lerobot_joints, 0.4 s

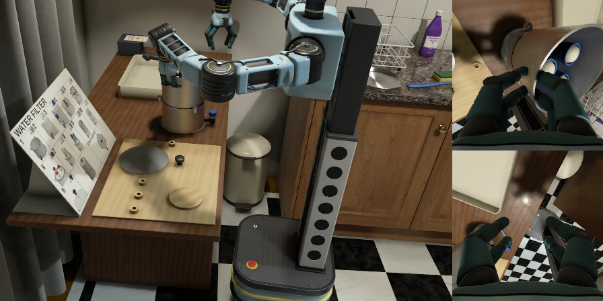R joints 89 78 -76 126 -83 100 19, 379 -296 1041, 1 0 -100, -87 -49 -1, 55, tips 18 -36 131, 19 36 131, -19 36 131, -19 -36 131. L joints 86 38 -83 92 -72 75 -49, 490 55 1015, -9 -47 -88, -16 -86 48, 0, tips 18 7 130, 19 -5 130, -19 -5 130, -19 7 131. Torso joints 713. Base. Camera 193 1479 1681, 6 -84 -54, -99 -12 7
{"right_j1.pos": 88.6, "right_j2.pos": 78.3, "right_j3.pos": -76.3, "right_j4.pos": 125.6, "right_j5.pos": -83.3, "right_j6.pos": 99.7, "right_j7.pos": 18.8, "right_grip.pos": 50, "right_thumb_x.pos": 18.2, "right_thumb_y.pos": -36.0, "right_thumb_z.pos": 131.0, "right_index_x.pos": 18.6, "right_index_y.pos": 35.6, "right_index_z.pos": 130.9, "right_middle_x.pos": -18.6, "right_middle_y.pos": 35.9, "right_middle_z.pos": 130.8, "right_ring_x.pos": -18.6, "right_ring_y.pos": -36.1, "right_ring_z.pos": 130.6, "left_j1.pos": 85.7, "left_j2.pos": 38.5, "left_j3.pos": -82.8, "left_j4.pos": 92.0, "left_j5.pos": -72.0, "left_j6.pos": 75.3, "left_j7.pos": -49.4, "left_grip.pos": 0, "left_thumb_x.pos": 18.3, "left_thumb_y.pos": 6.8, "left_thumb_z.pos": 130.4, "left_index_x.pos": 18.6, "left_index_y.pos": -5.4, "left_index_z.pos": 129.8, "left_middle_x.pos": -18.6, "left_middle_y.pos": -5.2, "left_middle_z.pos": 129.8, "left_ring_x.pos": -18.6, "left_ring_y.pos": 6.9, "left_ring_z.pos": 130.9, "t1.pos": 713.0, "forward.pos": 0.0, "left.pos": 0.0, "turn_left.pos": 0.0}

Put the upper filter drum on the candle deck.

{"right_j1.pos": 88.6, "right_j2.pos": 78.4, "right_j3.pos": -76.3, "right_j4.pos": 125.7, "right_j5.pos": -83.3, "right_j6.pos": 99.7, "right_j7.pos": 18.8, "right_grip.pos": 50, "right_thumb_x.pos": 18.5, "right_thumb_y.pos": -35.3, "right_thumb_z.pos": 130.8, "right_index_x.pos": 18.6, "right_index_y.pos": 35.6, "right_index_z.pos": 130.9, "right_middle_x.pos": -18.6, "right_middle_y.pos": 35.5, "right_middle_z.pos": 130.9, "right_ring_x.pos": -18.6, "right_ring_y.pos": -36.4, "right_ring_z.pos": 130.6, "left_j1.pos": 87.4, "left_j2.pos": 36.1, "left_j3.pos": -84.2, "left_j4.pos": 91.7, "left_j5.pos": -73.8, "left_j6.pos": 76.9, "left_j7.pos": -46.7, "left_grip.pos": 0, "left_thumb_x.pos": 19.7, "left_thumb_y.pos": -21.4, "left_thumb_z.pos": 110.4, "left_index_x.pos": 16.6, "left_index_y.pos": 30.6, "left_index_z.pos": 101.7, "left_middle_x.pos": -20.6, "left_middle_y.pos": 30.9, "left_middle_z.pos": 100.8, "left_ring_x.pos": -19.6, "left_ring_y.pos": -35.1, "left_ring_z.pos": 90.9, "t1.pos": 713.1, "forward.pos": -0.1, "left.pos": 0.1, "turn_left.pos": 0.0}
